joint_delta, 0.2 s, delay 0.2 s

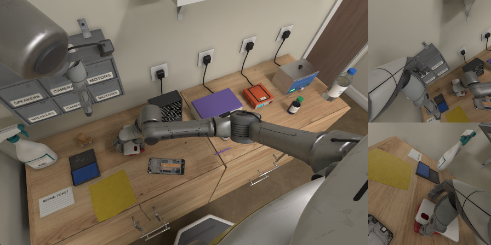R joints 50 6 -64 75 48 -52 -1, 602 185 39, 0 1 -100, 33 95 1, 83, tips 10 1 134, 26 101 135, 7 100 136, -11 43 71. L joints 80 73 -35 116 -99 101 -122, 516 223 524, 0 0 -100, -100 0 0, 104, tips 9 10 133, 25 -112 135, 6 -113 135, -11 -113 131. Torso joints 816. Camera 132 166 882, 49 -25 -84, -43 -90 2

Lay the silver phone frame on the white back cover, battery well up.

R393508524651229368799499t500500500i500500500m499500500r500500500 L499501500500500499499500
